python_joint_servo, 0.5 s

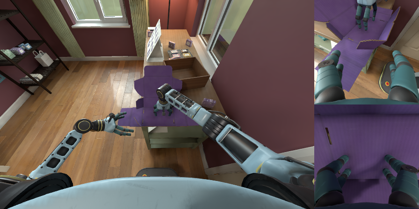R joints 47 5 -59 59 41 -86 -46, 510 -37 836, 0 0 -100, 0 100 0, 79, tips 18 -48 131, 19 47 131, -19 48 131, -19 -47 131. L joints -20 40 -3 113 82 -54 26, 398 187 893, 36 -71 -60, -89 -45 0, 112, tips 19 66 131, 19 -66 131, -19 -66 131, -19 66 131. Torso joints 787. Base. Head 0 54. Camera 121 2 1477, 58 0 -81, 0 -100 0
right.servo_j([0.822, 0.084, -1.037, 1.033, 0.724, -1.502, -0.804])
right.gripper.move(0.079)
right.move_thumb(0.018, -0.048, 0.131)
right.move_index(0.019, 0.047, 0.131)
right.move_middle(-0.019, 0.048, 0.131)
right.move_ring(-0.019, -0.047, 0.131)
left.servo_j([-0.351, 0.699, -0.046, 1.966, 1.433, -0.943, 0.458])
left.gripper.move(0.112)
left.move_thumb(0.019, 0.066, 0.131)
left.move_index(0.019, -0.066, 0.131)
left.move_middle(-0.019, -0.066, 0.131)
left.move_ring(-0.019, 0.066, 0.131)
torso.move(0.787)
base.move(0.000, 0.000, 0.000)
head.move(0.001, 0.951)

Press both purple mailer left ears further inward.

right.servo_j([0.815, 0.079, -1.043, 1.008, 0.720, -1.478, -0.813])
right.gripper.move(0.080)
right.move_thumb(0.018, -0.047, 0.132)
right.move_index(0.019, 0.050, 0.132)
right.move_middle(-0.019, 0.047, 0.131)
right.move_ring(-0.019, -0.049, 0.132)
left.servo_j([0.295, 0.624, -0.337, 1.388, 1.552, -1.362, 0.105])
left.move_thumb(0.019, 0.066, 0.132)
left.move_index(0.019, -0.067, 0.131)
